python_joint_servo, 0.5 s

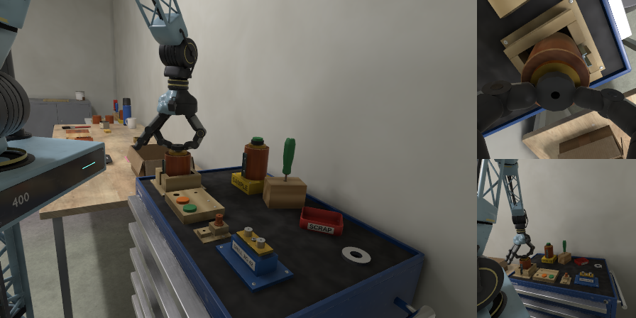R joints -17 14 39 132 -14 38 -115, 337 356 126, 0 0 -100, -100 -2 0, 35, tips 0 -31 157, 30 114 166, 0 27 159, -30 114 165. Torso joints 583. Camera 556 -480 339, -3 96 -27, 100 5 7
arm.servo_j([-0.292, 0.244, 0.681, 2.301, -0.248, 0.664, -2.009])
arm.gripper.move(0.035)
arm.move_thumb(0.000, -0.031, 0.157)
arm.move_index(0.030, 0.114, 0.166)
arm.move_middle(0.000, 0.027, 0.159)
arm.move_ring(-0.030, 0.114, 0.165)
torso.move(0.583)

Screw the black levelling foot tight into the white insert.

arm.servo_j([-0.444, 0.220, 0.513, 2.301, -0.174, 0.654, -1.194])
arm.gripper.move(0.020)
arm.move_thumb(0.000, -0.024, 0.155)
arm.move_index(0.030, 0.104, 0.172)
arm.move_middle(0.000, 0.017, 0.155)
arm.move_ring(-0.030, 0.099, 0.175)
